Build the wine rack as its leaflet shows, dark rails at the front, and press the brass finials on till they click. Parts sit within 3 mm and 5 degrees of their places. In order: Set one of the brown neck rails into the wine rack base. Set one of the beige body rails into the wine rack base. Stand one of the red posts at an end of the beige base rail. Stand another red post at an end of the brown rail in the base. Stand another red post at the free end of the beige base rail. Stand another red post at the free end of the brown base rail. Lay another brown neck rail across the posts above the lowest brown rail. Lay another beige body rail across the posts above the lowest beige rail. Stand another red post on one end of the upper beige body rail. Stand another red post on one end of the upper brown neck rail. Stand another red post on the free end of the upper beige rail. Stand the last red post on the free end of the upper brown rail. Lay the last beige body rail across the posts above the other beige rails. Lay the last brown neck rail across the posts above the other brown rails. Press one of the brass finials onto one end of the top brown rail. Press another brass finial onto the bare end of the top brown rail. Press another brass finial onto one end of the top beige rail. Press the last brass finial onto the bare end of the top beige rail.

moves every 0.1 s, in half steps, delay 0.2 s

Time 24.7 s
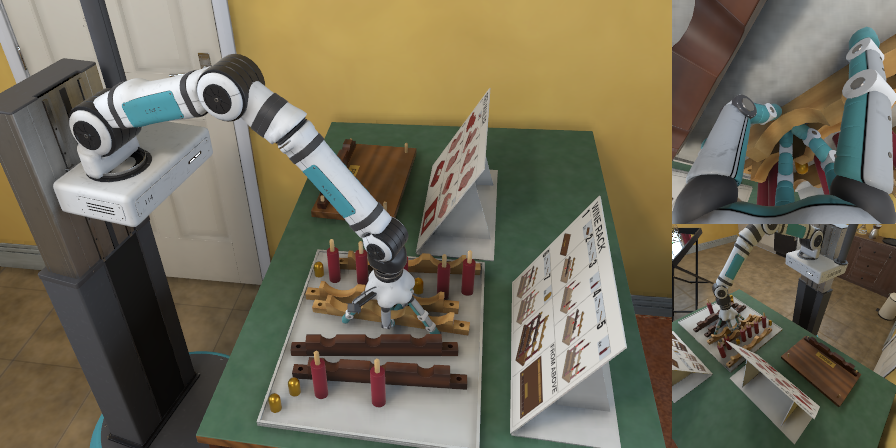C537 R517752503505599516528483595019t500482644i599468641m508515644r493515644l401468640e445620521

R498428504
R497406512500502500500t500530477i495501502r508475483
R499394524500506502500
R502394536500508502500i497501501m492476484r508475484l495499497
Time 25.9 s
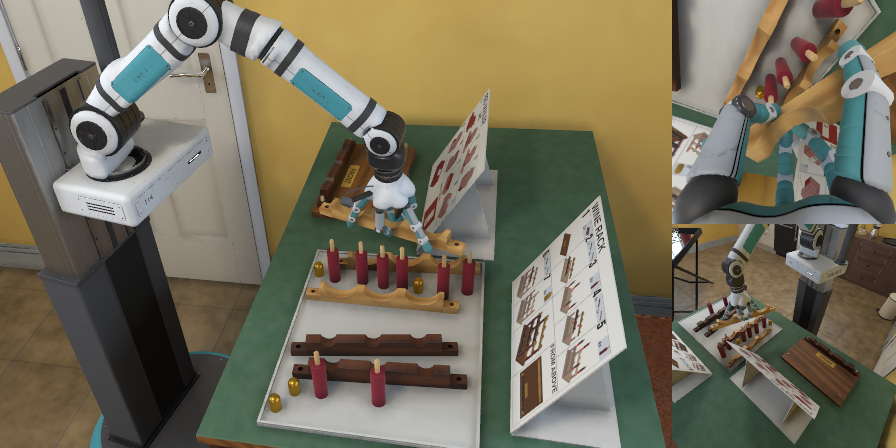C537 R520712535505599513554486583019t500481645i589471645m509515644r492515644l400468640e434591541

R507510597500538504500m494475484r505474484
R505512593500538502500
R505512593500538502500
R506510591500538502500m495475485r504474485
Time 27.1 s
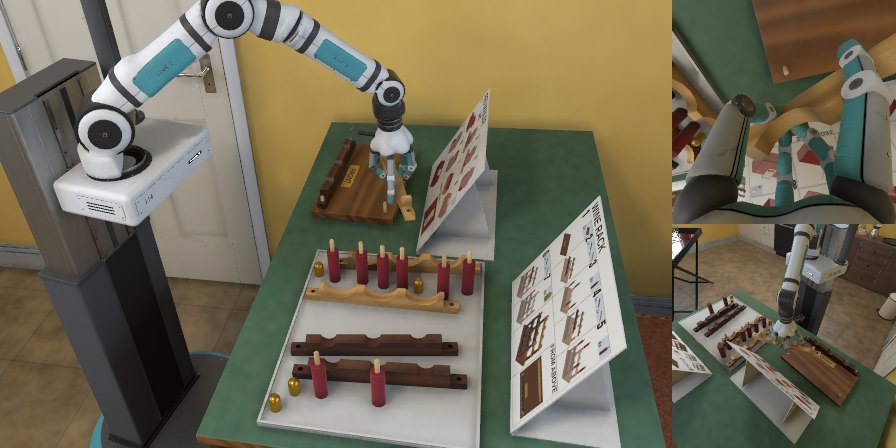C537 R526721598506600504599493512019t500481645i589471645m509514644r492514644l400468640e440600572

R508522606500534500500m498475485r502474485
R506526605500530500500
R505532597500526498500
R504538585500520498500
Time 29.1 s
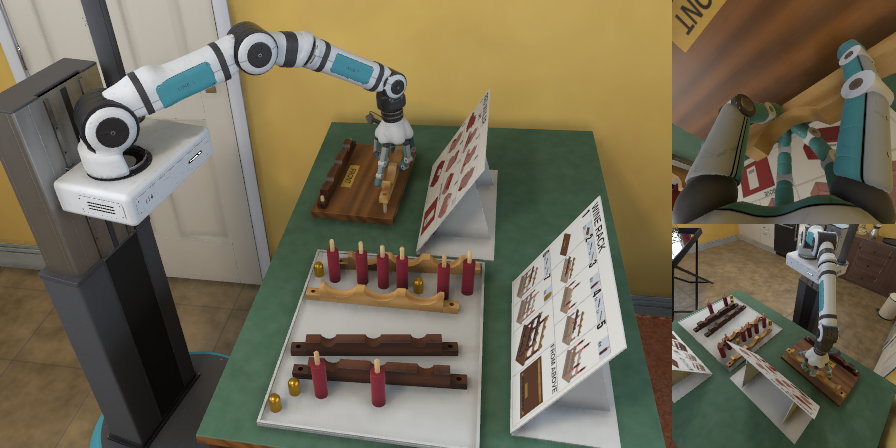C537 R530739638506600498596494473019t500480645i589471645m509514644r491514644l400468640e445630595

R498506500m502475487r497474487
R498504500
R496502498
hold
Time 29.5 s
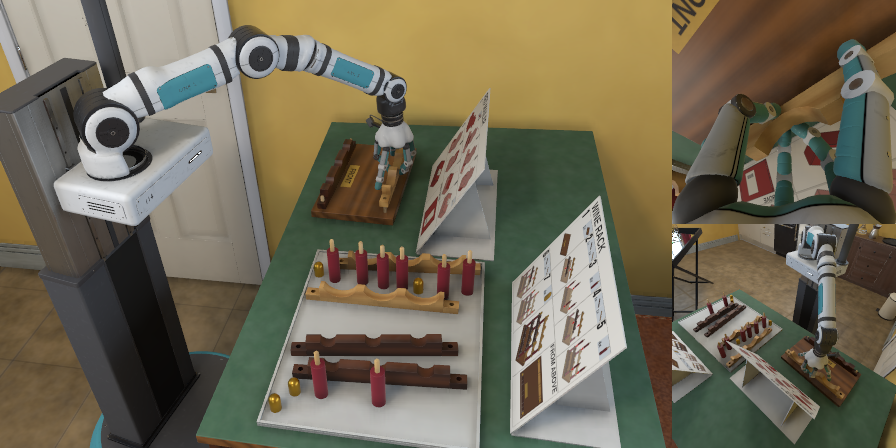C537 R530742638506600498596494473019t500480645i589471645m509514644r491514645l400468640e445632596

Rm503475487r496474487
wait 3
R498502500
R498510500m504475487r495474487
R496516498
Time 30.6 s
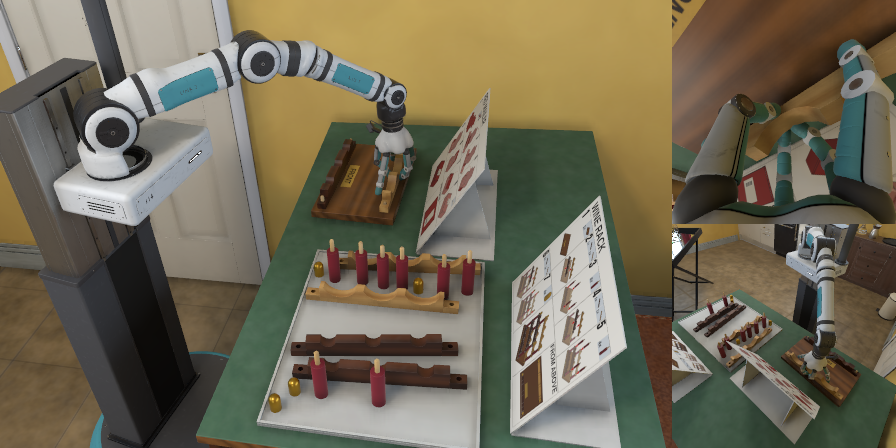C537 R530746638506600498596493473019t500480645i589471645m510513644r491514645l400468640e446635596

R498504500t500533474m505475487
hold
R496498498
hold
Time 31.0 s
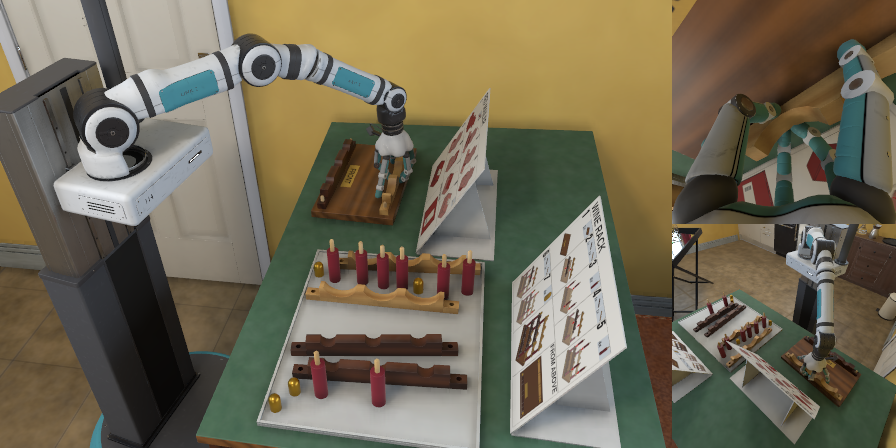C537 R530748638506600498596493473019t500480645i589471645m510513644r491513644l400468640e446638596

hold
Rt500518489m499488495r501488495
Rt500501500m500499500r500499500
Rt500499500m501500500r499500500
Rm501500500r499500500
Rt500500499m502500500r498500500
Rt500500499m502500499
Rt500497499m503503499r496503499
Rm503503499
hold
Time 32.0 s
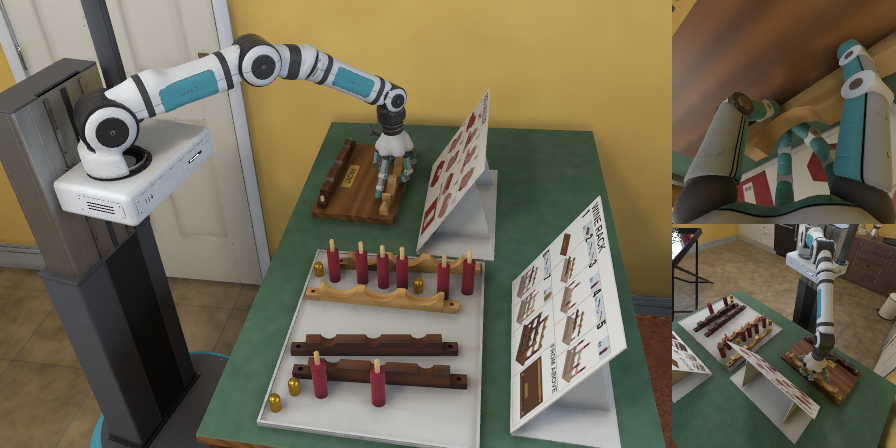C537 R530749638506600499596494473024t500477645i589471645m511515645r490516645l400468640e446637596

Rt500499501i509497495m502503501r497504501l495498496
R498492500i515495491m502503502r497504502l491497493
R498482500t500499501i516495490m502503502l493498495
R498474498t500498501i514495490m502502502
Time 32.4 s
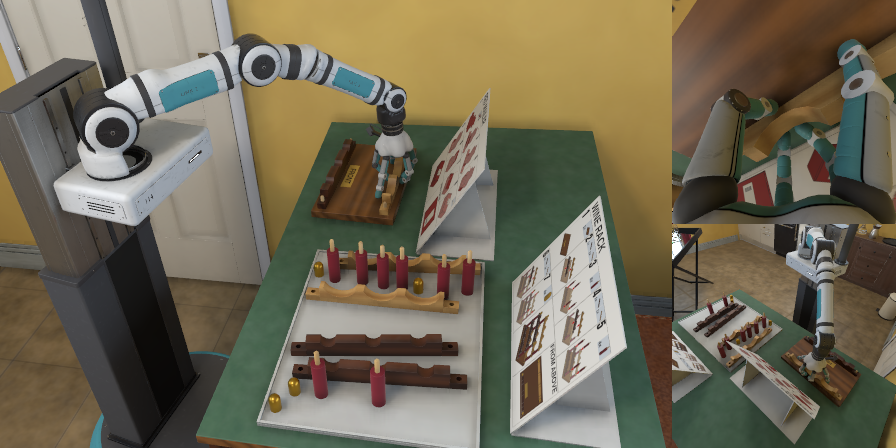C537 R530749638506600498596494473031t500475645i591470644m513519644r487519644l400467640e446637596

R496472498i509497493r499501501l496499496
R496480498i506498495m501501501l495498495
R496488500l494498495
hold
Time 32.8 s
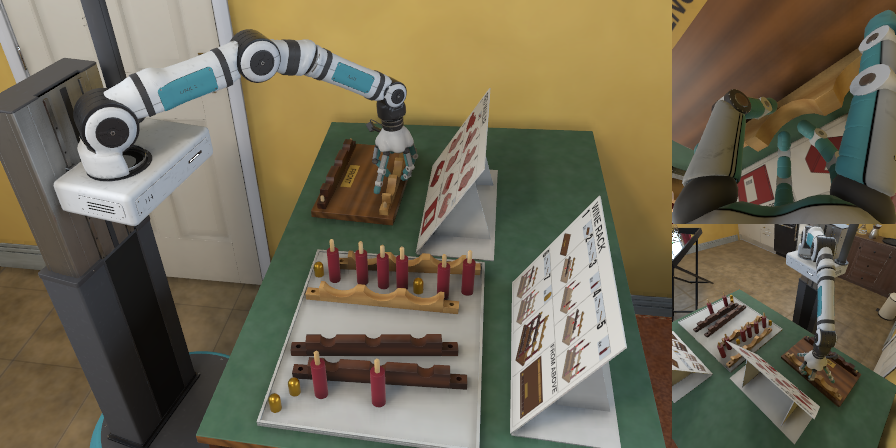C537 R530745638506600499596493473038t500473646i609464632m516521646r485522646l393465635e446634596

hold
hold
Rt500497502i499500501m502503501r498503501l501500501
Rt500482506i493502506m511515505r489515505l507502506
Rt500462505i483506512m524533505r476533505l517505512
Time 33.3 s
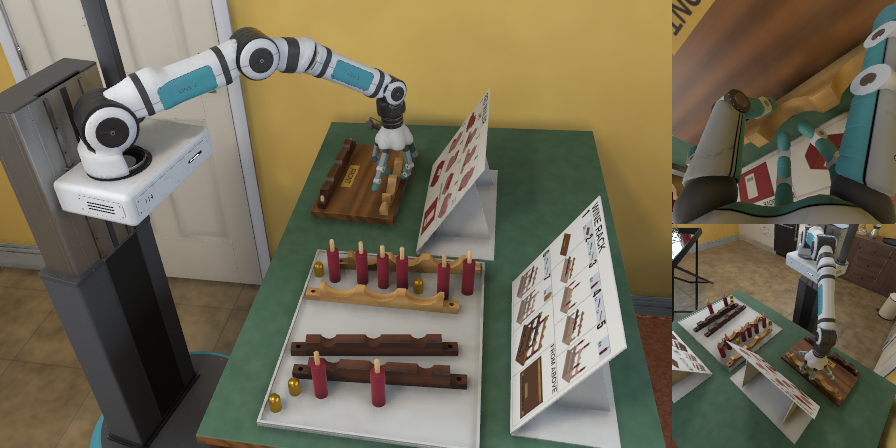C537 R530743638506600499596493473039t500473646i612463630m516522647r484522647l387463629e446633596

Rt500451500i477508515m531543500r469543500l523508515
Rt500458495i480507511m526536495r474536495l520507511
Rt500474494i488504506r484521494l512504506
hold
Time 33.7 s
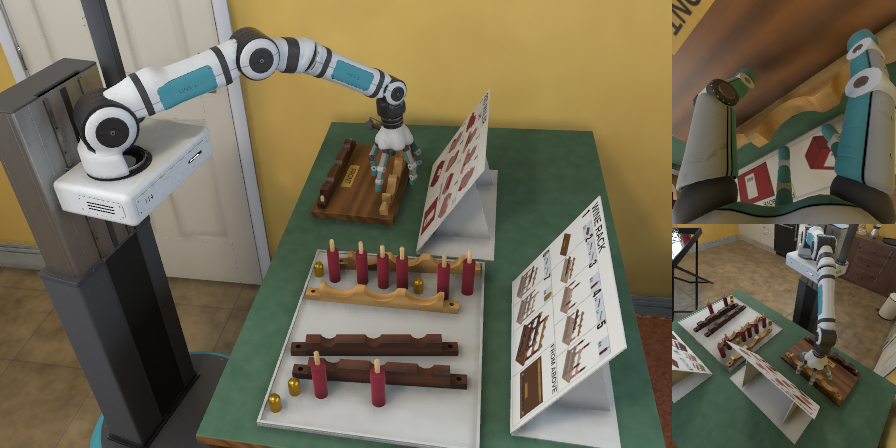C537 R530743638506600499596493473128t500428651i594470643m542558652r458559652l406469643e446634596

hold
hold
hold
R498478498t500509500i497501500m498498500r502498500l504501500
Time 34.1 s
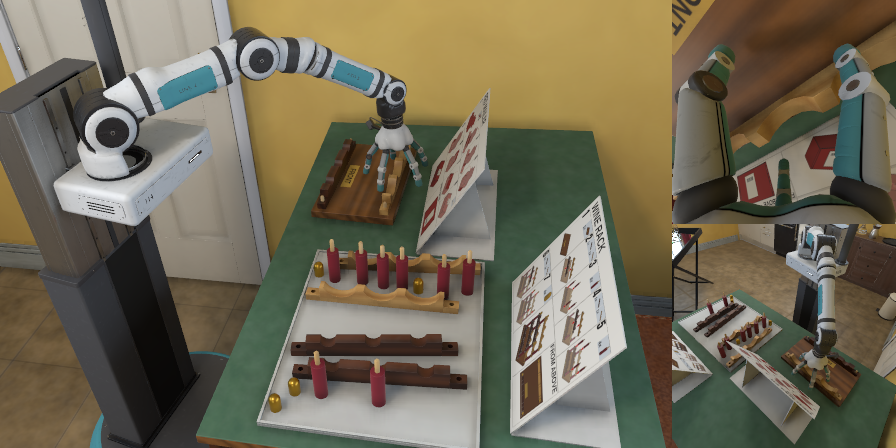C537 R530743638506600499596493473158t500410646i586472647m552572647r447572647l414472646e446634596

R496456496t500512500i493502500m496495500r504495500l507502500
R496432485t500512500i491503500m495493500r506492500l509503500
R493416471t500508500i490503500m494492500r506492500l510503500
R492414447t500506500i490503499m494492499r506492499l510503500
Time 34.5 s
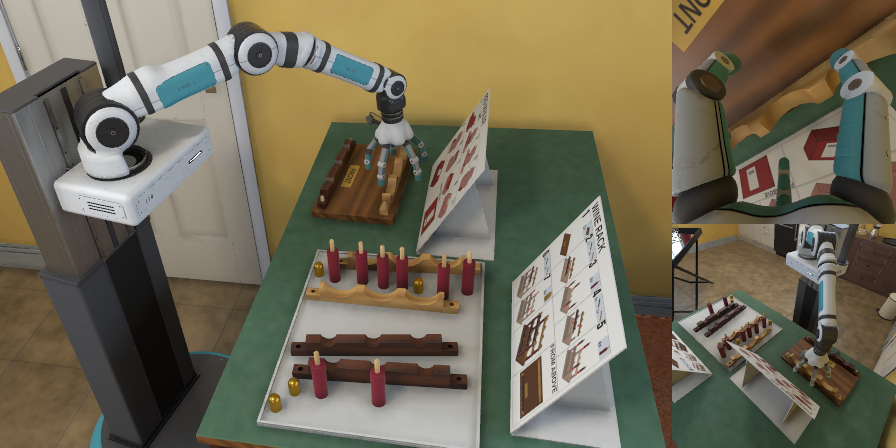C537 R530738637506600499596493473150t500420647i580474647m549568647r450568647l420474647e445630595

R488424426t500504500i490503499m494492499r506492499l510503500
R486444408498502500500t500504500i490503500m494492500r506492500l510503500
R483464399t500505500i490503500m494492500r506491500l510504500
R484480393498502502500t500506500i490503500m494491500r507491500l511504500
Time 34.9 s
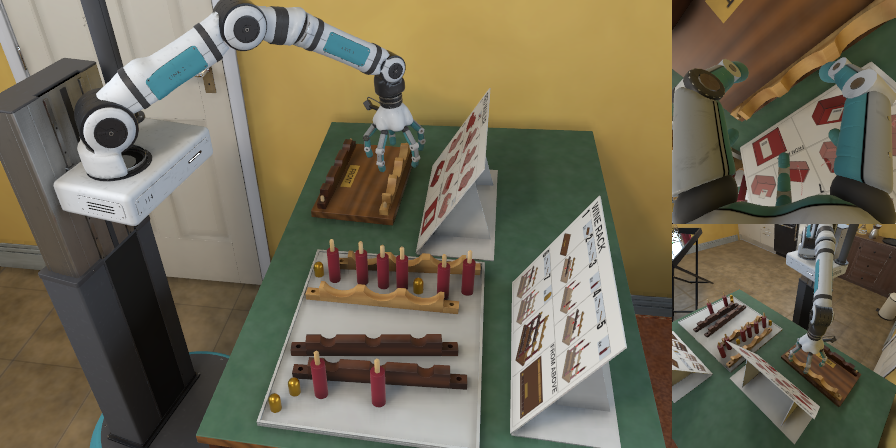C537 R528721625507600499596493473127t500428647i567478646m542558647r458558646l432478647e442613589

R484488391498502502500t500507500i489504500m493491500r507491500l511504500
R484494391t500508500i489504500m493491500r507491500l511503500
R482496391496502500500t500508500i489504500m493491500r507490500l511503500
R482494391t500508500i489503500m493490500r507490500l511504500
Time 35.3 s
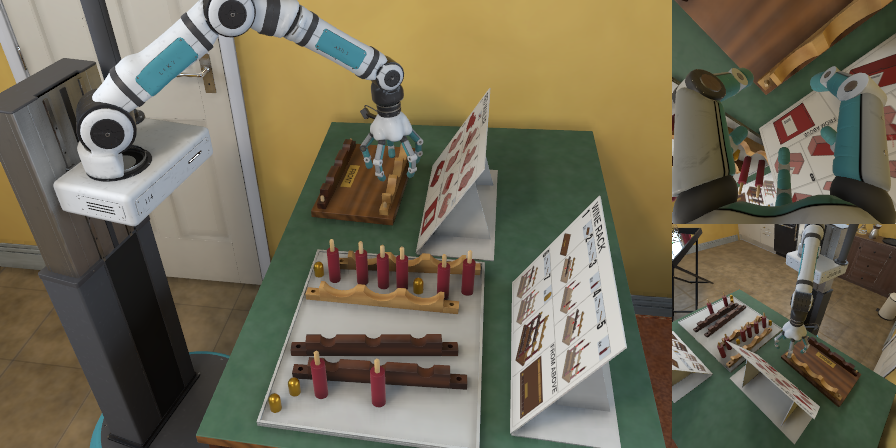C537 R525718602506600497596493472105t500435647i555482646m534547647r466547647l445482647e439601578

R484494391498504500500t500508500i489503500m493490500r507490500l511504500
R484494391498504502500t500509500i489504500m493490500r507491500l511504500
R484496391t500510500i489504500m493490500r507491500l511504500
R484496391496502500500t500511500i489504500m493491500r507491500l512504500
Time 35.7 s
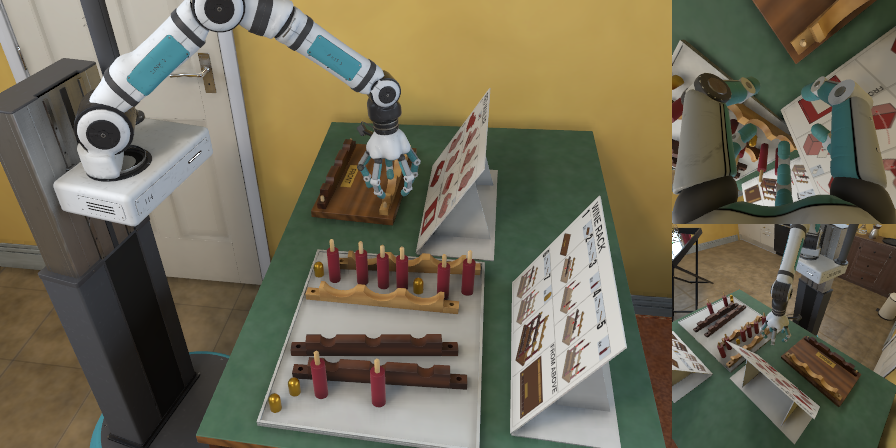C537 R522717579507600496595492470079t500446647i542486647m526536647r474535647l458486647e437595568

R482496391496504500500t500511500i495501500m497495500r503496500l505502500
R484494391t500511500i495501500m497495500r503495500l505501500
R484494391498502500500t500511500i496501500l504501500
R484496391496504500500t500503499i495502498m497495498r503495498l506502498
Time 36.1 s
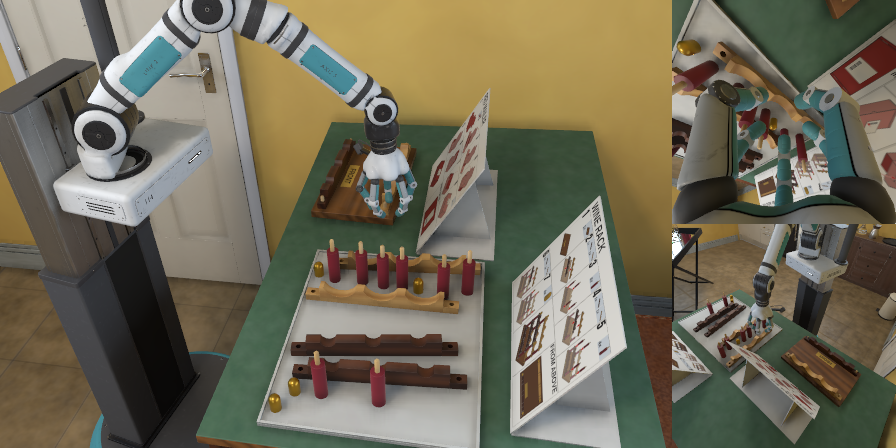C537 R519716555506600494594492468055t500459647i532490647m519527647r481527647l469490647e435591558

R484496391t500514494i479507490m487482490r513482490l521507490
R484494391496502500500t500503500i499500500m499500500r500499500l501500500
R484494391496502502500t500501502r497504503l495498503
R484496391498504502500t500500501i501500501m501501501r499501501l498499501
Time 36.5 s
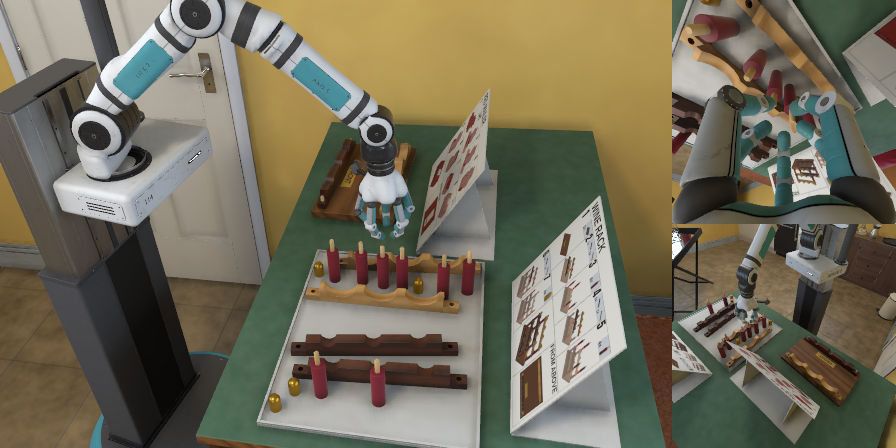C537 R516716532506600492594492466029t500472644i519494642m512516642r488516642l482494642e434590547

R484496391498504500500t500500501i505499502m503504502r497504502l495498502
R484496391r498503501
R482496391496502500500
R482496391
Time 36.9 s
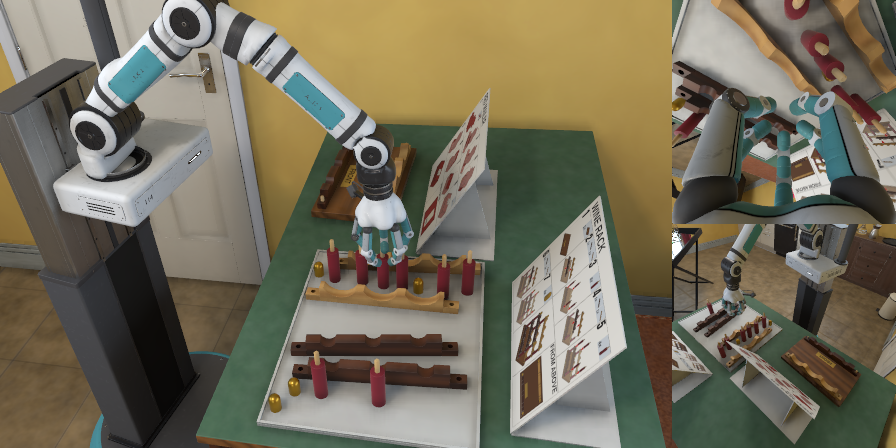C537 R513715508506599491593492464038t500471646i525492645m515521646r485521646l475492646e432590537

R484496391498502500500l499500500
R484494391498504500500
R484496391
R484498391496502500500
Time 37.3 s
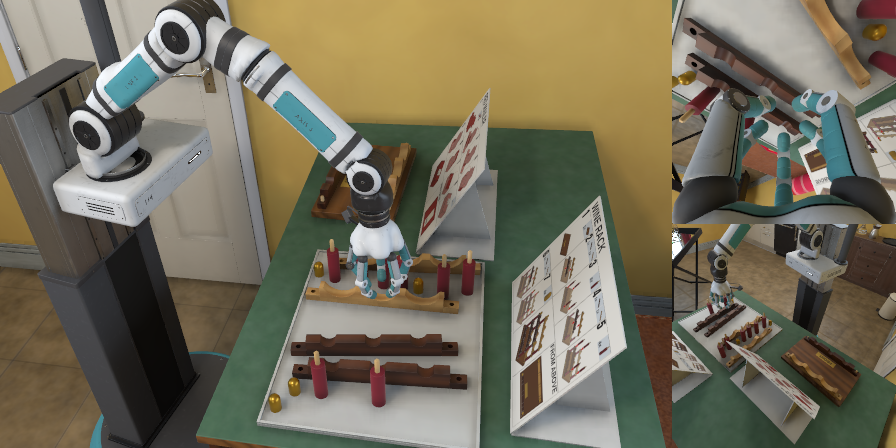C537 R511715488505599490593491464042t500471647i528491647m517524647r483523646l472491647e431593527

R484500393
R484504397
R485510406498502500500
R490516432
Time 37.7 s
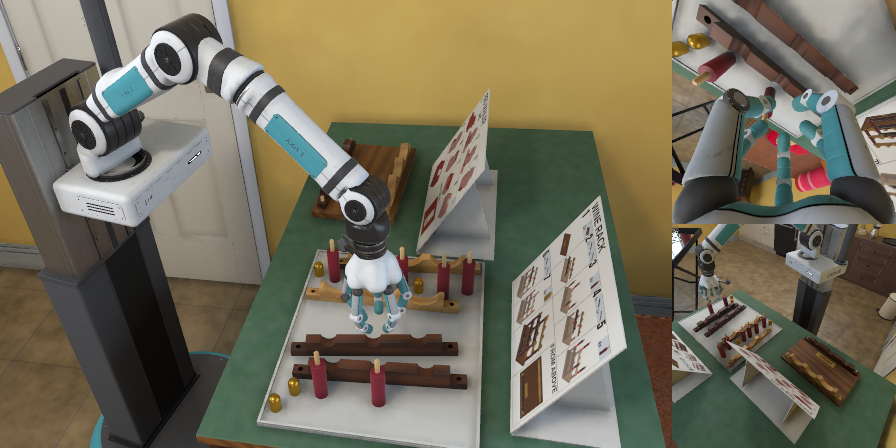C537 R507715461505599488592491462042t500471647i528491647m517524647r483523646l472491647e430598517

R495520459
R496512483
hold
hold
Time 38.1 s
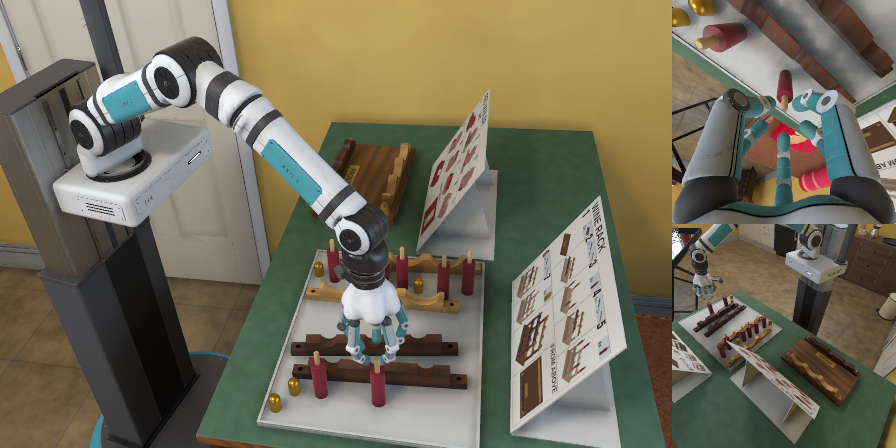C537 R506719448505599488592491461042t500471647i528491647m517524647r483523646l472491647e431606509

R498498502
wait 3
R500498502
hold
R498498502
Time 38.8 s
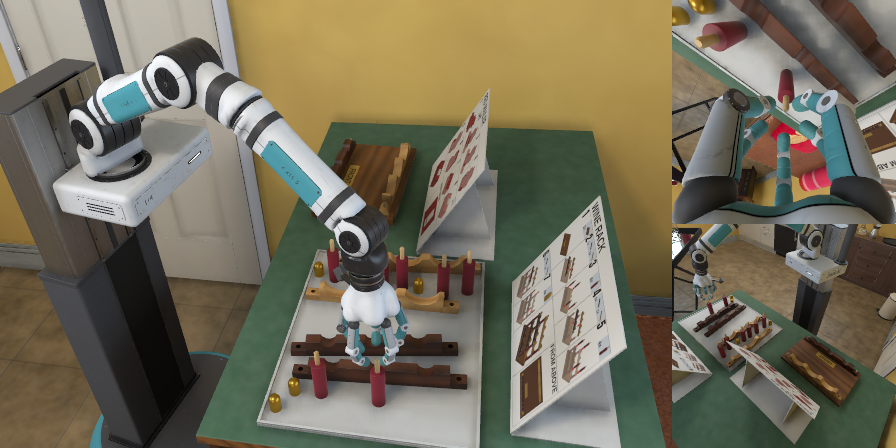C537 R506719448505599487592490461042t500471647i528491647m517524647r483523646l472491647e431606509

hold
hold
R500516502
R500536502
R500556500
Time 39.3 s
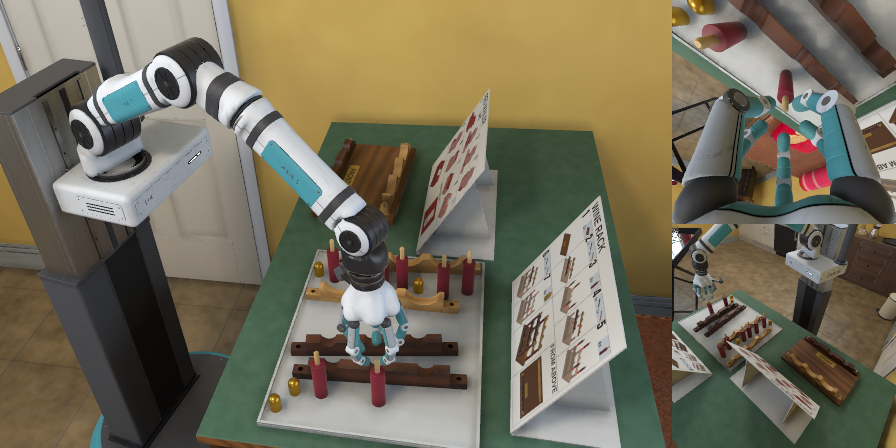C537 R506719448505599487592490461042t500471647i528491647m517524647r483523646l472491647e431606509

R498564500
R496562502
R498552500
R498538500
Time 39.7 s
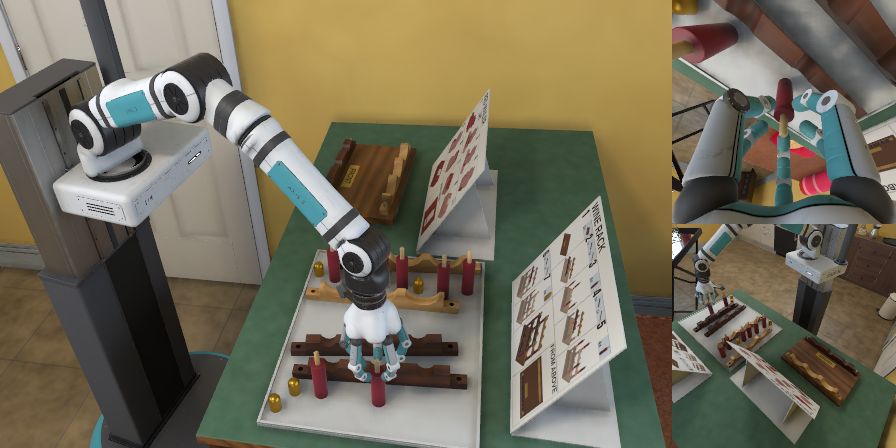C537 R506732449505599487592491461042t500471647i528491647m517524647r483523646l472491647e434612507

R498528502
R498514502
hold
R498498500
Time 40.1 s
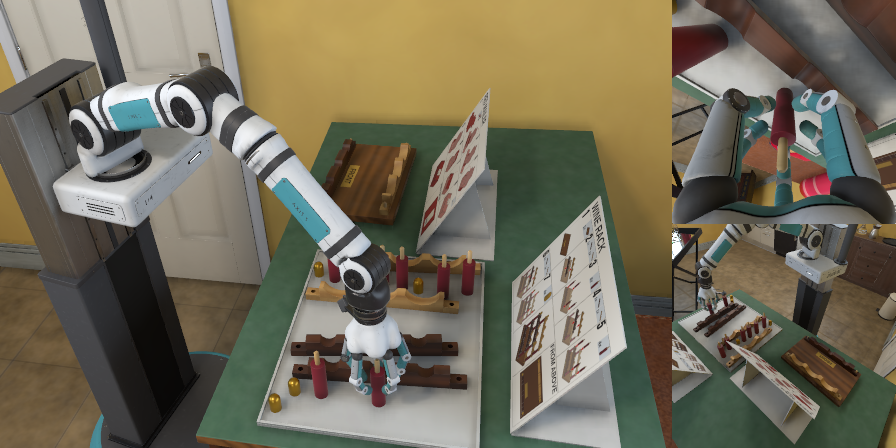C537 R506740449505599487592490461042t500471647i528491647m517524647r483523646l472491647e436618506

hold
Rt500502500i498500500m499498500r501499500l502501500
Rt500506500i495501500m497495500r503496500l506502500
Rt500509500i492502500m495493500r505493500l509503500
Rt500510500i490503500m494491500r506491500l510503500
Rt500506500i495502500m496495500r503496500l506502500
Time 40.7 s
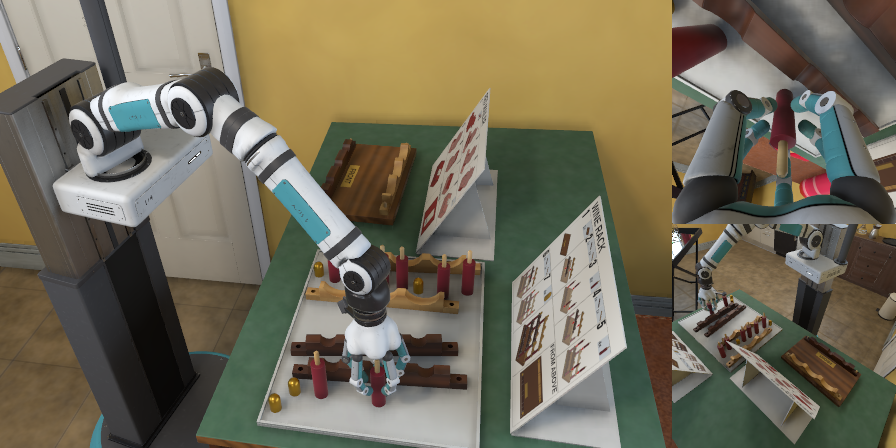C537 R506740449505599487592490461036t500474647i525492647m515521647r484521647l475492647e436618505

Ri495502500m497496500r502498500l505502500
Rt500506496i493503496m494493495r505493495l509503495
Rt500515491i481506488m487482487r513483488l520506487
R498496500t500520487i474508481m483476480r517477481l528509480
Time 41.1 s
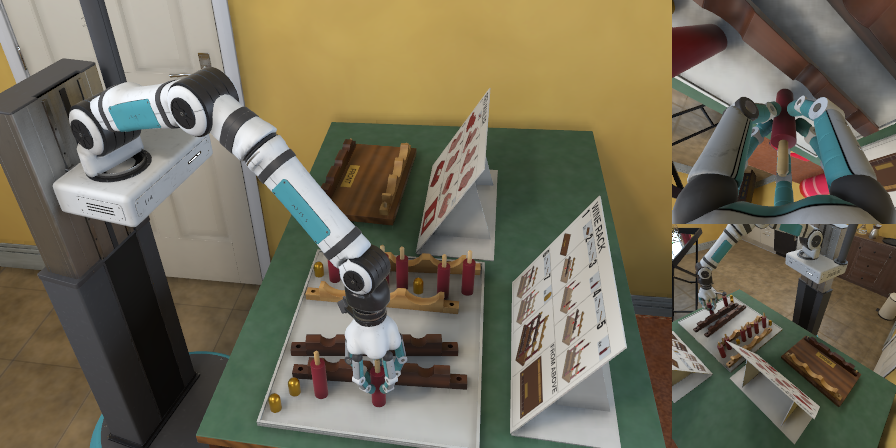C537 R506740449505599487592490461025t500480648i520494647m512517648r487517648l481494648e436618506

R498480500r516477482
R498458502t500521487i472509480m481475478r517475480l529509479
R499432510t500523485i470510478m480473475r519473477l531510476
R499414522i470510477m479472475l532510475
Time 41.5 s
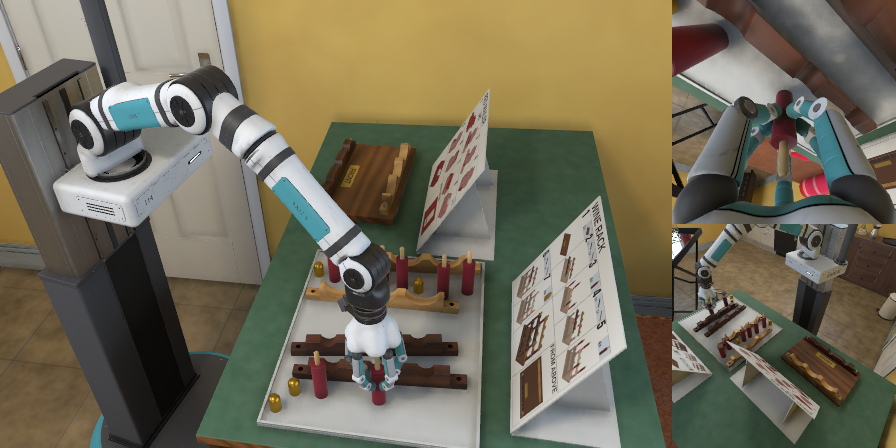C537 R506738448505599487592490461022t500482646i517494646m511515647r489516646l482495646e435618506

R501406540
R504410557
R505422575
R504436587
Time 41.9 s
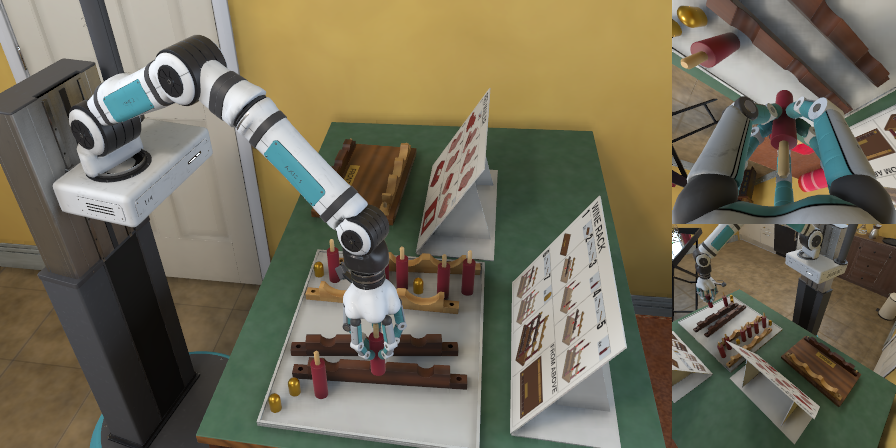C537 R507720455505599487592490462021t500482646i517494646m511515646r489516646l482494646e432606511

R505450595
R506462601502500500500
R506472605
R506480605
